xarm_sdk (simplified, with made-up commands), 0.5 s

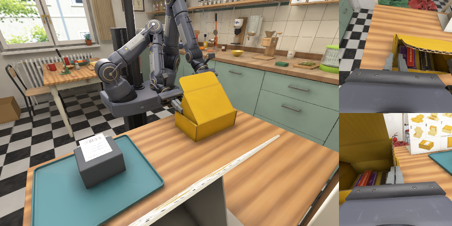R 478 -34 95, 97 -9 -21, -10 -99 -3, 2. L 478 169 124, 76 -6 -64, -5 -100 3, 14. Base. Camera 947 -425 419, -72 50 -49, 58 81 -2
right.set_servo_cartesian([477.7, -34.1, 95.5, -172.3, -77.9, -13.1])
right.set_gripper_position(17)
left.set_servo_cartesian([477.9, 169.1, 123.6, 177.6, -50.0, -1.0])
left.set_gripper_position(107)
base.move(0.0, 0.0, 0.0)

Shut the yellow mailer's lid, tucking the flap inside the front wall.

right.set_servo_cartesian([477.7, -33.0, 94.9, -172.2, -77.8, -13.4])
right.set_gripper_position(1)
left.set_servo_cartesian([476.2, 210.9, 173.2, 188.3, -41.1, -25.5])
left.set_gripper_position(459)
base.move(0.1, 0.0, 0.0)
